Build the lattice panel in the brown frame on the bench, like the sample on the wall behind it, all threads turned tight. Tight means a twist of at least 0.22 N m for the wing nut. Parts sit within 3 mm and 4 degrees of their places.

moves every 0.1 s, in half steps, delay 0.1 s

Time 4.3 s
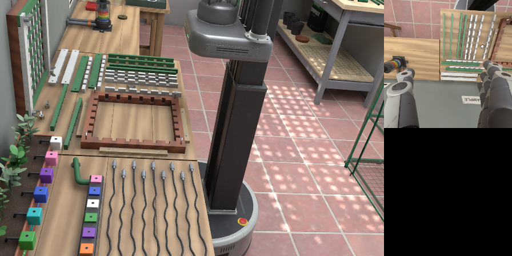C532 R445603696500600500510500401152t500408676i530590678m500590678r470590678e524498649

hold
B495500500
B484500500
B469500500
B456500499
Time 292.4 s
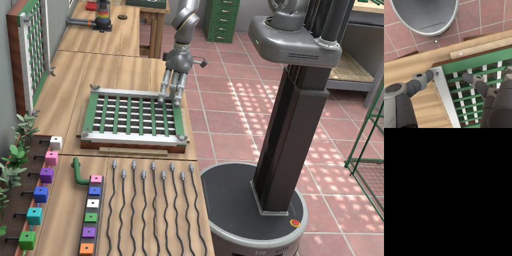C532 R508688603499600495481495402065t500455670i530624657m500543673r470624657e526561684

R500498500
R496492501
R495486508t500502498m500496494
R500486523498500501500t500509492m500488488
R506490536496500501500t500512488m500488489
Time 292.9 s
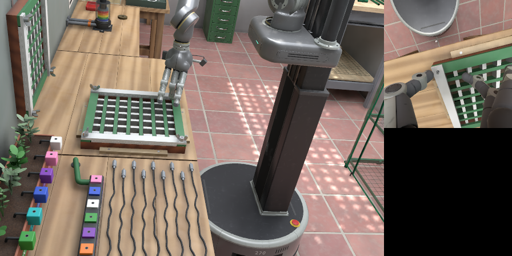C532 R507686603499600495481495402063t500455670i530624657m500542671r470624657e527559685

R504498526t500510490m500490493
R501506508t500506494m500492498
R499512498m500494499e496514501
R500514500t500502500m500495500
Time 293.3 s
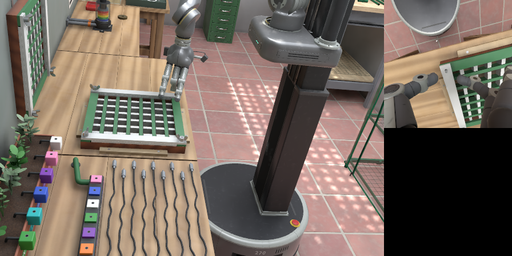C532 R508685608499600493481493402037t500468658i530624657m500528660r470624657e531558689

R501512502t500504501m500495500
R500512500t500507501m500495500
R499514498t500505500
R500516500t500508500m500495500
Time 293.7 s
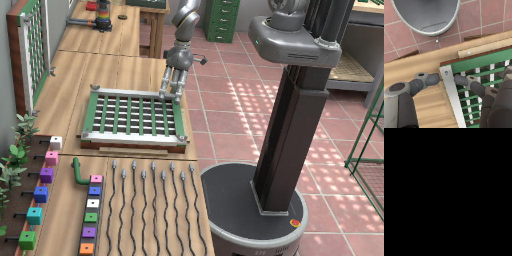C532 R508688608499600493481493402027t500472658i530624657m500522660r470624657e530560689

R501514502t500510500m500495500
R500512500500502500500m500495500
R500506500500508500500t500500499i500499501m500495498r500499501
R500502500500518500500t500500499i500501499m500498500r500501500
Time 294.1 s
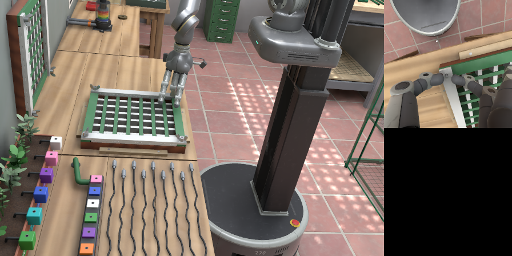C532 R508692608499600493481493402013t500481658i530624657m500516660r470624657e529563689

R500500500500540500500t500500498i500499500m500496498r500500501e502516512
R500500500500564500500t500506497i500495504m500490495r500494505
R498500501500578500500t500501500i500501500m500499500r500499500e505530518
R498500501501584502500t500504499i500497503m500495498r500497502
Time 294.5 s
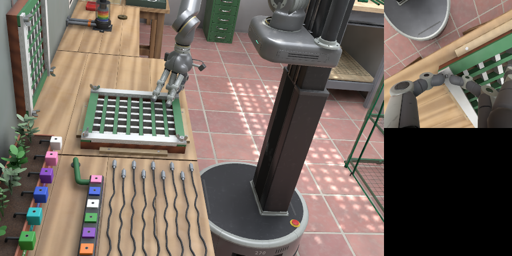C532 R508692608497600494452493413006t500482657i530622658m500511658r470623659e529566691

R500500500501586502500t500500502i500503498m500506504r500504496e503538514
R500500500500584500500i500502498m500505502
R501500502500578500500
R500500500500568500500e501534508
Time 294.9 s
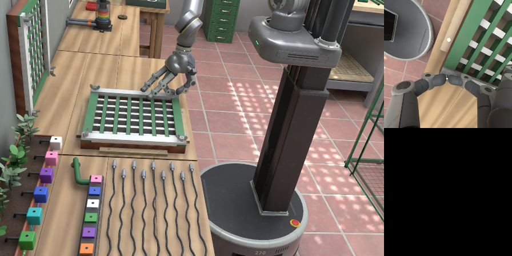C532 R507692609494600497408493461005t500483657i530624657m500512659r470623658e530574694

R502500499500554500500
R500500500500538500500i500503497
R500500500500520500500i500503497
Ri500503497
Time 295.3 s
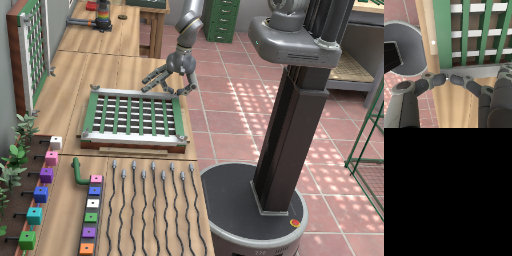C532 R508692609493600500400493503008t500483658i530620661m500514660r470624656e530580696

Ri500503497
Ri500503497
R500500500500506500500i500503497
R501500502500542500500i500503497
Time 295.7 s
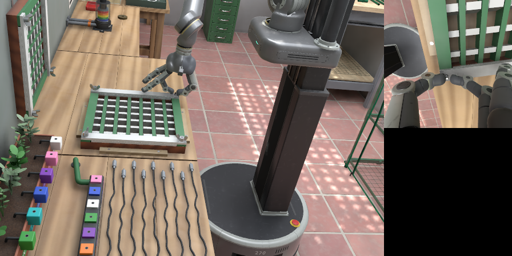C532 R507692609493600500400493506008t500483658i530617663m500514660r470624656e530580696

R501500502500578500500e499538503
R500500500500588500500i500505496
R500500500500578500500e500542500
R500502500502546499500
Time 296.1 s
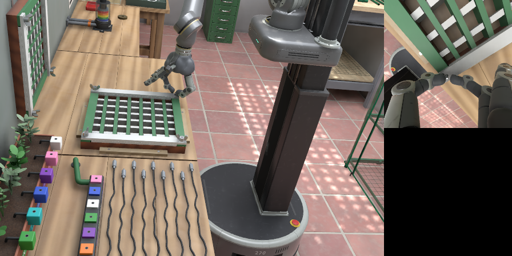C532 R508692609495600504419493558008t500483658i530617664m500514660r470624656e530586697

R500500500i500505496
R500500500501502502500i500505496
hold
hold
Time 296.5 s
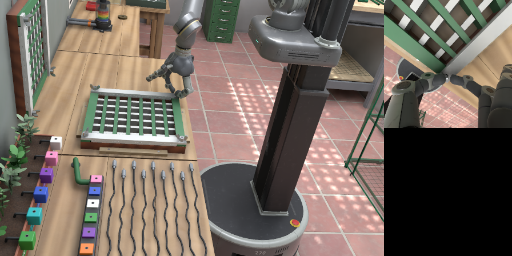C532 R508692609495600505427493568008t500483658i530623658m500514660r470624656e530590697

R502500499500540500500i500502498
R502500499500582500500e507550508
R500500500500590500500
R501500502500578500500
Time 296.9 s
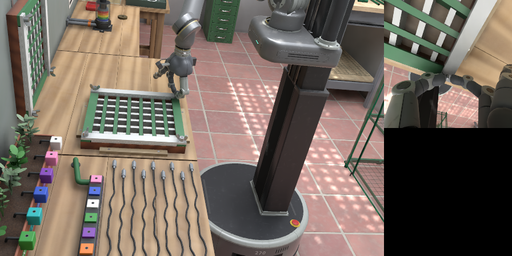C532 R508692609497600506460493591008t500483658i530623659m500514660r470624656e531595697

R500500500500546500500
R500500500500514500500
hold
hold
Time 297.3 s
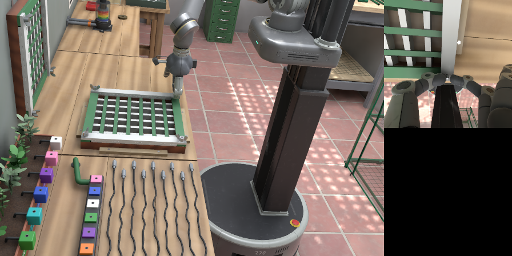C532 R508692610499600507488493599008t500483658i530623659m500514660r470624656e532601698

R502500499500536500500
R502500499500570500500e511546502
R500500500500576500500
R502500499500566500500
